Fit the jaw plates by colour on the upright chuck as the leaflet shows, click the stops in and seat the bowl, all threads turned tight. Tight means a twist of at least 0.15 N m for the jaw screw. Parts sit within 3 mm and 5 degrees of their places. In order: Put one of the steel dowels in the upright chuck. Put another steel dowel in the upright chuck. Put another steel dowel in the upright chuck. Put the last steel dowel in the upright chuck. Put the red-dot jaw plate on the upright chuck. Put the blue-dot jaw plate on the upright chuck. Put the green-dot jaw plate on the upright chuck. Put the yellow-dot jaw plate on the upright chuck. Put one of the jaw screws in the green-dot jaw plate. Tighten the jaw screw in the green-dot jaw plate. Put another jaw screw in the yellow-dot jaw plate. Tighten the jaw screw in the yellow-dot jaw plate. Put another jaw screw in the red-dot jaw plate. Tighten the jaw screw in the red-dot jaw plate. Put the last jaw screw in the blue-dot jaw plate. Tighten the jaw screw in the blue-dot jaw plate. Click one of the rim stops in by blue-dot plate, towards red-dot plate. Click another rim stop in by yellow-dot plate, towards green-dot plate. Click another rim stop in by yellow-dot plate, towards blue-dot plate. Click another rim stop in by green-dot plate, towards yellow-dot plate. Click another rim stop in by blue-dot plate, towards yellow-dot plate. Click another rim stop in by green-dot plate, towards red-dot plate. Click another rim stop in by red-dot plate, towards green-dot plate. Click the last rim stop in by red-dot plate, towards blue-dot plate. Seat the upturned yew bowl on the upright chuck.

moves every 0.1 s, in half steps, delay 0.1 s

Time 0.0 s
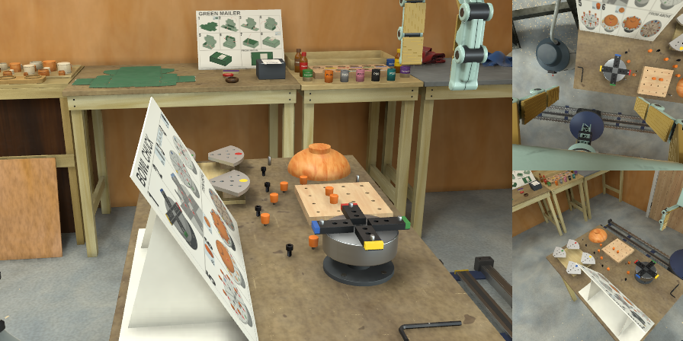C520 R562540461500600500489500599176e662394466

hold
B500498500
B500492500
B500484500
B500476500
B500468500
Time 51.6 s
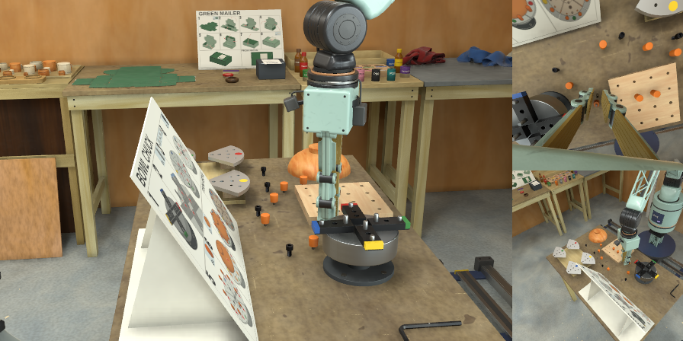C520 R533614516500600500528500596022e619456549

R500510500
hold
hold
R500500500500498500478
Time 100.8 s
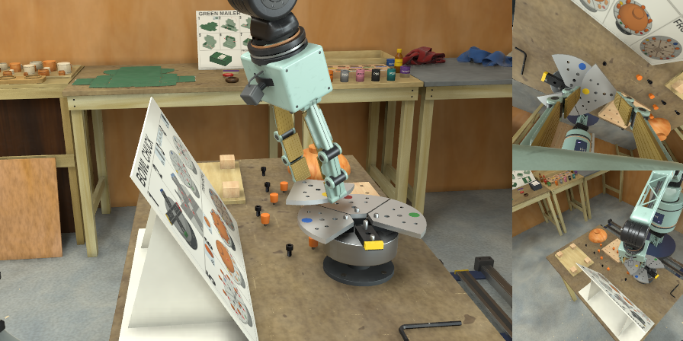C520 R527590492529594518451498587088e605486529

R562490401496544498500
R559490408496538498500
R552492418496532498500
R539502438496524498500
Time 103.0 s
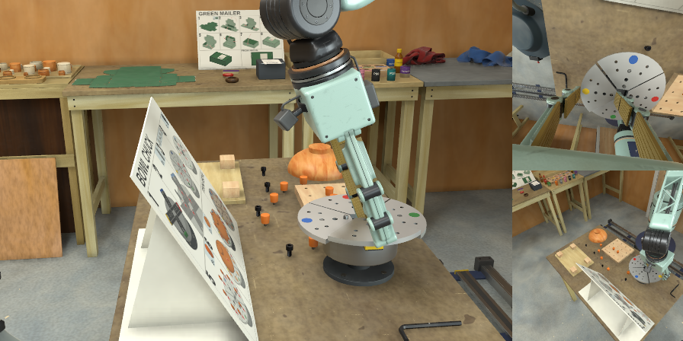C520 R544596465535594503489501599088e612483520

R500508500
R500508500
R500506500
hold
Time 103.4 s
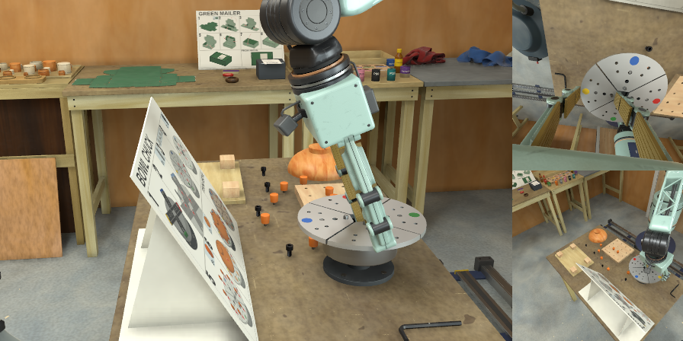C520 R544598465535594504489500599088e611484520

hold
R500502500
R500500500500500500510
R500500500500500500509
hold
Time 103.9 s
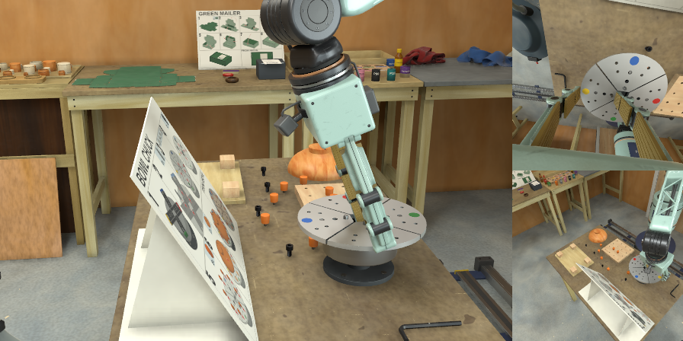C520 R544598465535594504489500599093e612484520

hold
R500496500
R499480502
R498464505
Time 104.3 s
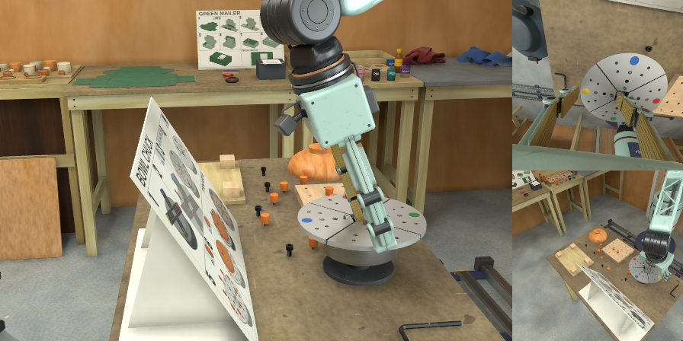C520 R544597465535594504489500599097e612484520

R491458516499496502500
R481466529500494504500
R470482548499490506500
R460496565499488506460
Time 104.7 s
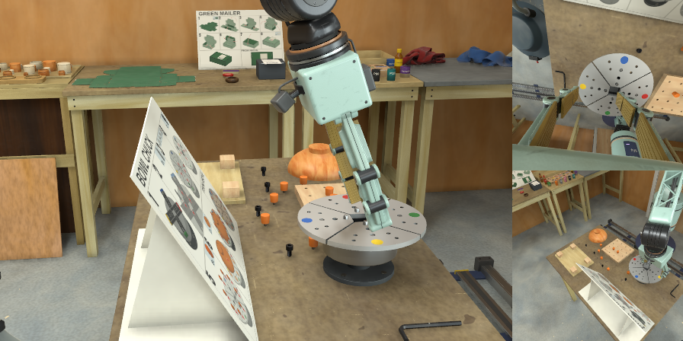C520 R541590469532594504486500599097e613480522

R449506580499486508460
R443508588500484511460
R443508593498482514460
R443508593498482514460
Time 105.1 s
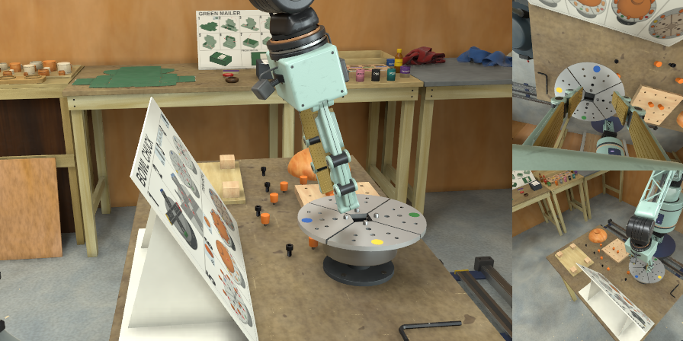C520 R531591485526596506475501597070e610477530

R442508595498480514464
R440508594497480516500
R443510593497480516500
R442508595497480516500
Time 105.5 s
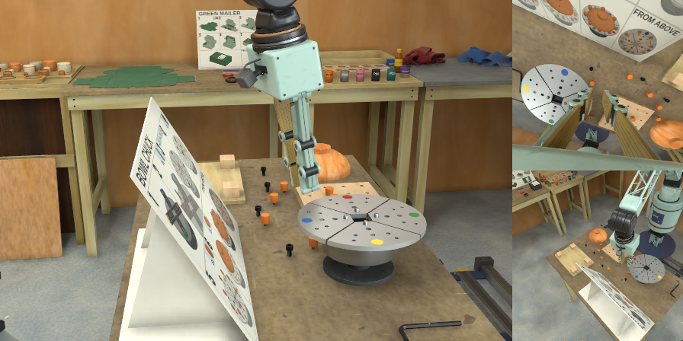C520 R519593505517598505462501593027e608473541

R440510594495480515500
R443510593495482515500
R446522585496484514500
R453536575497484512500
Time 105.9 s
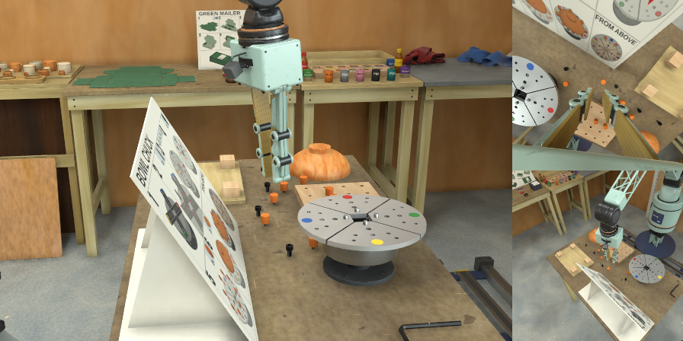C520 R507595524508600503450501587027e606470552

R463556558498486510500
R477568540498488510500
R489564519499492508500
R497550507499494506500
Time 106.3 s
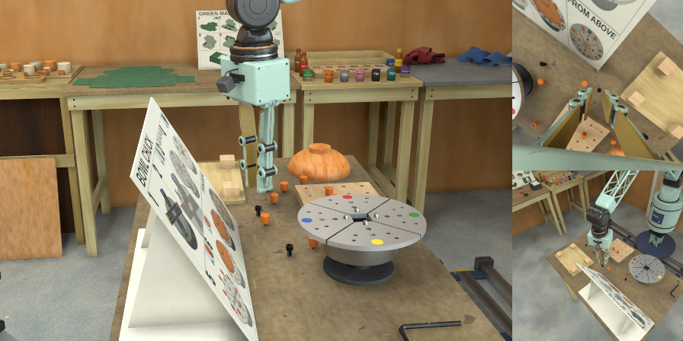C520 R500606535502600501442501581027e602472560

R498532499
R500520500
R500508500499500502500
hold
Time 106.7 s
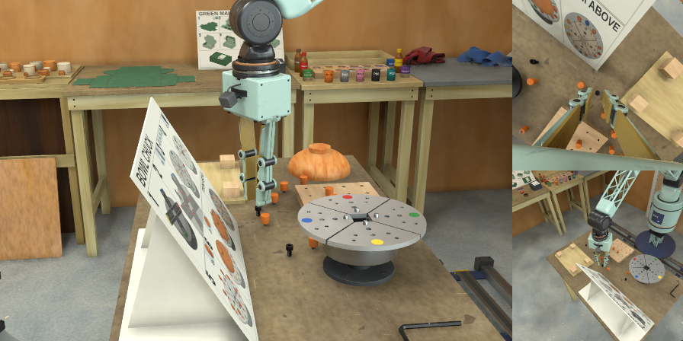C520 R500613535501600501440500580027e601474560

hold
hold
R501510498
R501518498
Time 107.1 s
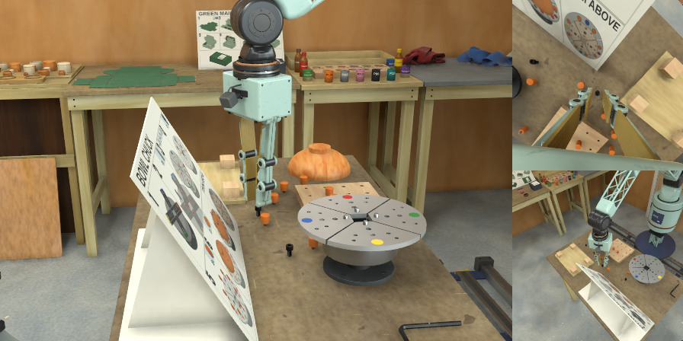C520 R500613535500600500440500580027e601474560

R500520500
R500514500
R500506500
R500504500
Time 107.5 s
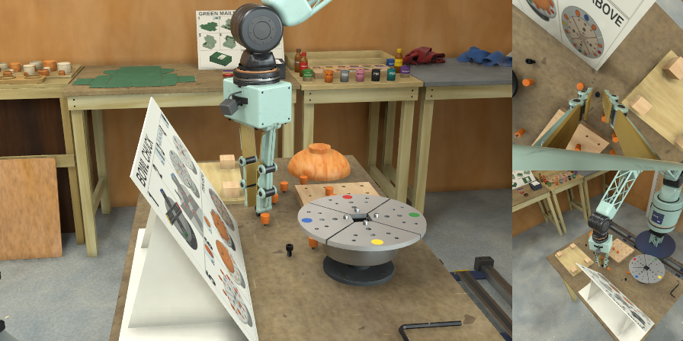C520 R500616535500600500440500580027e600475560

hold
R500502500500500500473
hold
R500500500
hold
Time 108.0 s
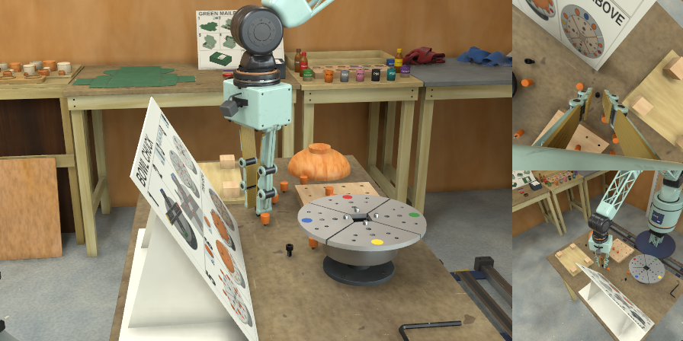C520 R500617535500600500440500580024e600476560

hold
hold
R500488500
R501468498
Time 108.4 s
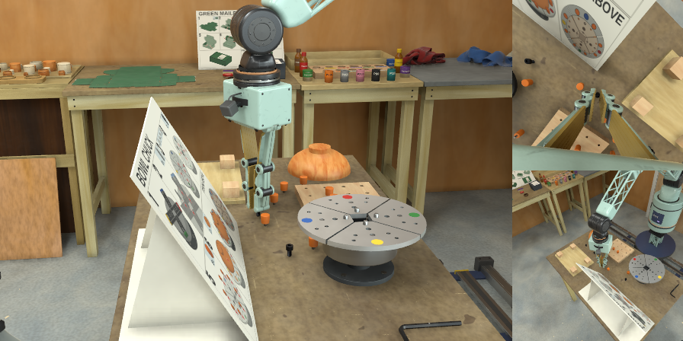C520 R500616535500600500440500580011e600475560

R504442495
R509420489500498500500
R524410476500496500500
R540408461501494498500
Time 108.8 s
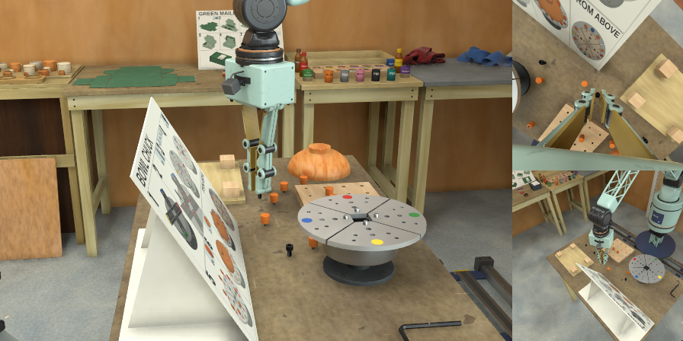C520 R501604533499600500440500580011e604470560

R556424444501492498500
R570446428502492496500
R578470419502492496500
R582488416502494496500
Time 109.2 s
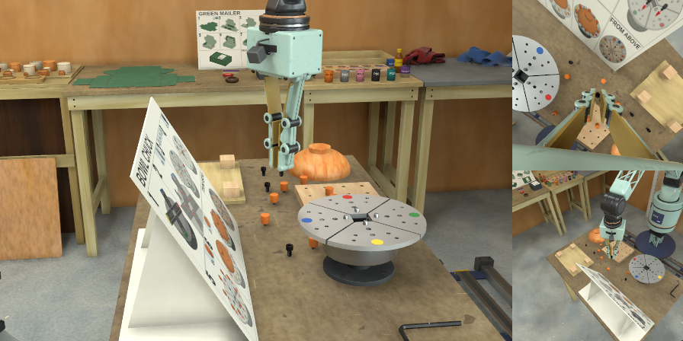C520 R513590521499600500436499577011e615457556

R583496417499492497500
R584500415499492497500
R582500414499492497500
R582500414499494497500
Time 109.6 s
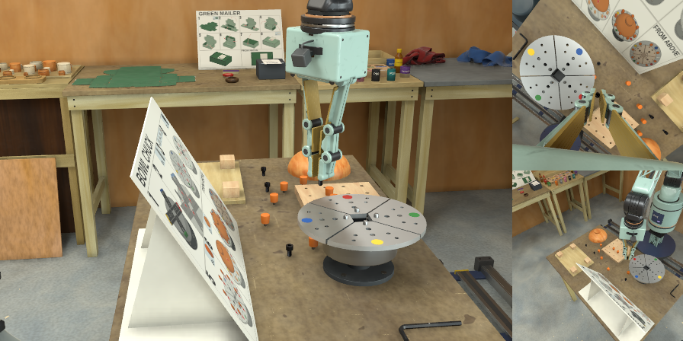C520 R531589504499600501432498573011e626450547

R581500418497494497500
R579498422497494497500
R566500431
R553502445499496497500
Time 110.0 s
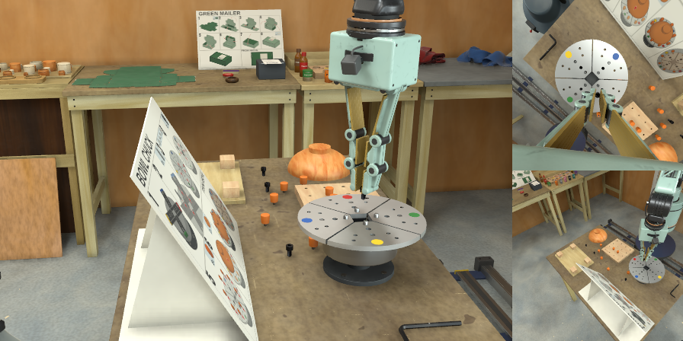C520 R547589488499600501429499570011e635445539

R536506464
R519514482
R506516492
hold
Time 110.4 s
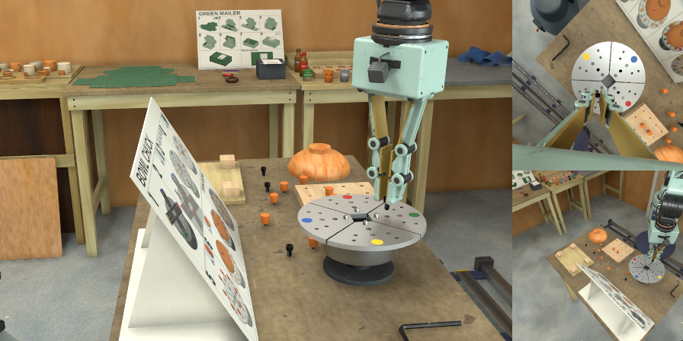C520 R554591481499600501428499569011e639444534

hold
hold
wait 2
R500502500
R500506500
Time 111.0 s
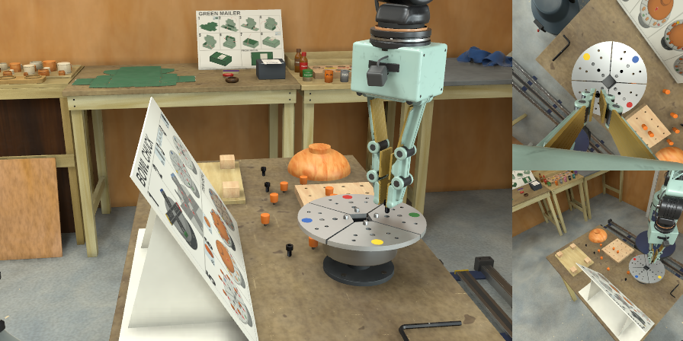C520 R554591481500600500428500569011e639444534

R500508500
R500508500
R502508501
R502510501
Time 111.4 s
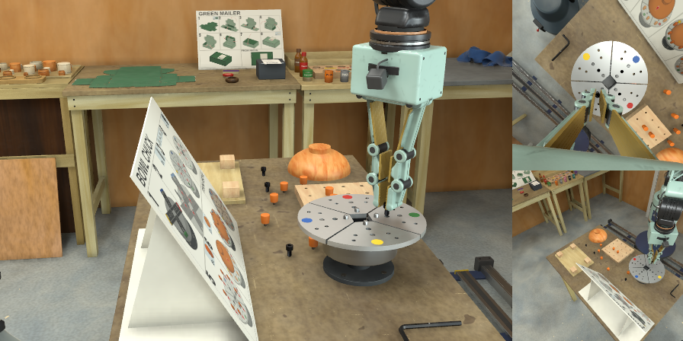C520 R554592481500600500428500569011e638445534

R500512500
R500512500
R500510500
R500508500
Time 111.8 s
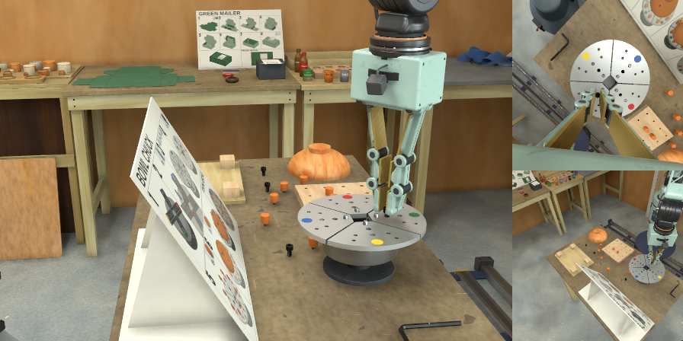C520 R554595481500600500428500569011e637446533

R500506500
hold
R500500500
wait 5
R500500500500500500510
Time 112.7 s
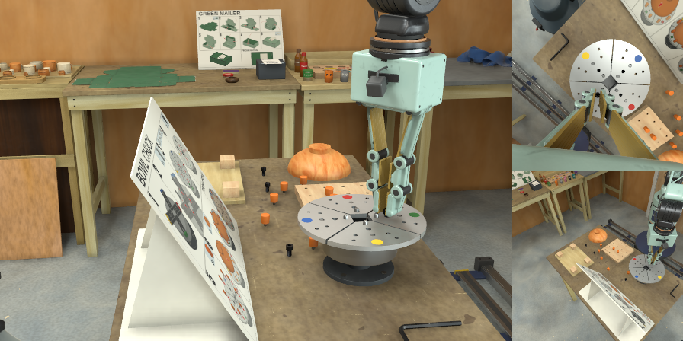C520 R554595481500600500428500569011e637446533

hold
hold
hold
hold
hold
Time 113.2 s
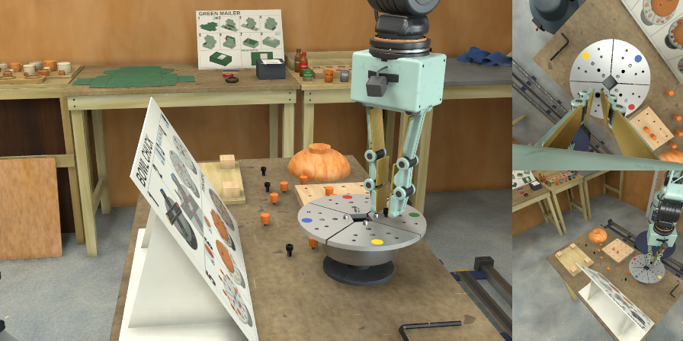C520 R554595481500600500428500569021e637446533

R500498500500498500500
R500490500500494500500
R500484500500490500500
R500488500500484500500
R500498500500480500500
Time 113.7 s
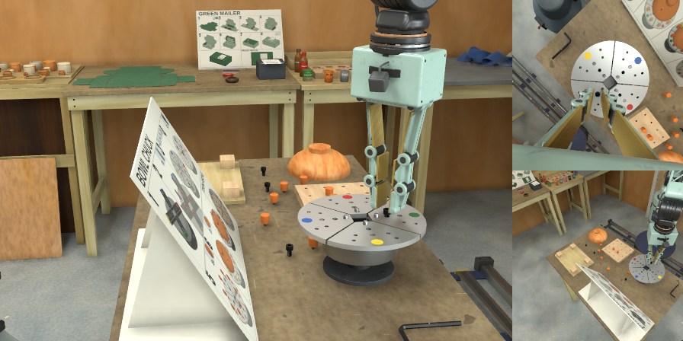C520 R554593481500600500424500565021e638445534

R500508500500482500500
R500510500500486500500
R500512500
R500508500
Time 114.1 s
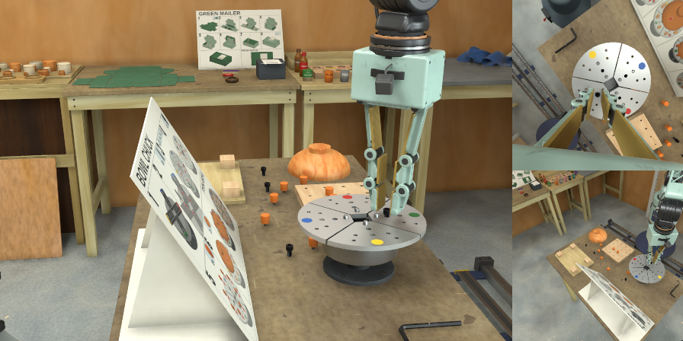C520 R554594481500600500417500556021e638445533

hold
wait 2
R500500500500500500479
R500500500501504498500
R500500500500534500500
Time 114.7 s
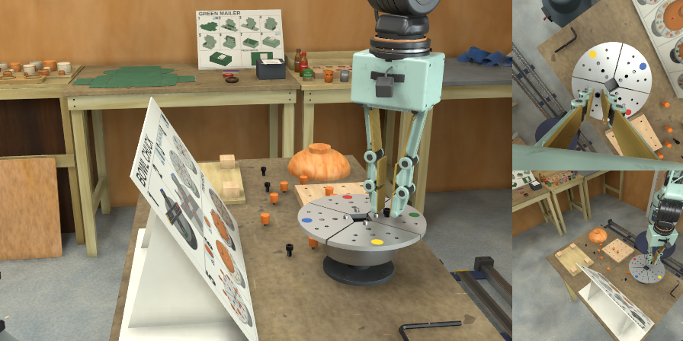C520 R554595481500600500417500556021e637446533

R500500500500566500500
R500500500500584500500
R500500500500588500500
R500500500500588500500
